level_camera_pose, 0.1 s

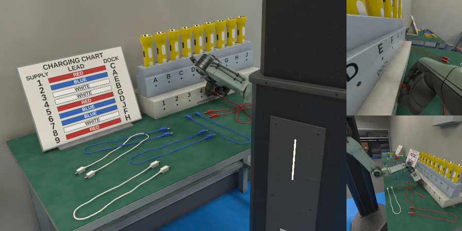R 143 571 1508, -24 87 43, 87 0 49, 1, tips 23 43 128, 25 71 130, 8 54 76, -14 51 68. Base. Camera 599, -3 40 92, 100 7 0
R536643627476587543587500549001t500500500i500500500m500500500r500500500 B500500500

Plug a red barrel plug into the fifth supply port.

R536642627476587544587500548001
